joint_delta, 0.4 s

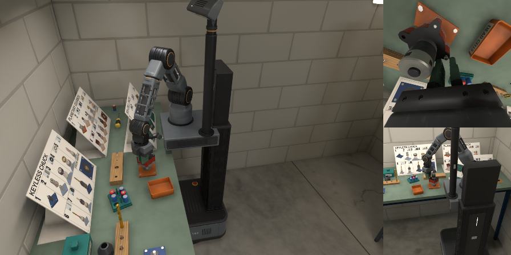R joints -54 28 118 0 35 13, 296 321 113, 0 0 -100, -65 76 0, 14. Torso joints 583. Base. Camera 253 1312 915, -16 -83 -54, -98 19 1

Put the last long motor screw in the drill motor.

R505423490500586505500 B500500500
